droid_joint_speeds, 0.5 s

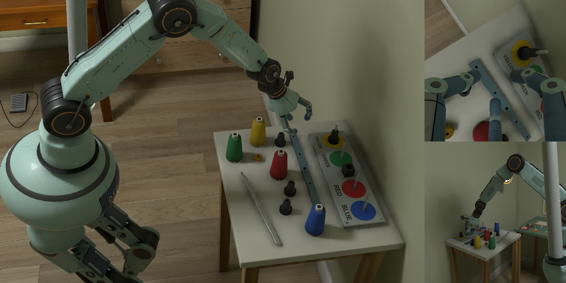R joints -29 36 97 -28 11 95, 549 309 98, 44 21 -87, 71 -68 20, 48, tips 0 -32 147, 28 16 147, -28 16 147. Torso joints 251. Base. Camera 537 -908 1198, -14 69 -71, 98 21 0

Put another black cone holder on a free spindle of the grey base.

[-0.06, 0.01, 0.06, -0.22, 0.14, 0.31, 0.66, 0.000, 0.000, 0.000, 0.000, 0.000, 0.000, 0.000, 0.000, 0.000, 0.000, 0.000, 0.000, 0.000]
